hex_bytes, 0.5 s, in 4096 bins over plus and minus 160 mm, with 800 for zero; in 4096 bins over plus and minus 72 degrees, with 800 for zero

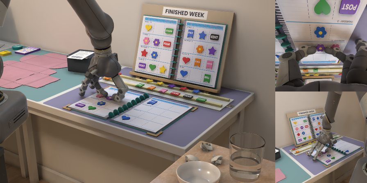R -115 574 1420, 7 98 17, -81 -5 59, 24, tips 0 -27 158, 30 111 167, 0 20 160, -30 111 168. Base. Camera 589, -1 36 93, 100 2 0

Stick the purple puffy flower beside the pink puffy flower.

7FC8097E97EF8297FEBDB8007868048008477D38008878088008417CC800800800
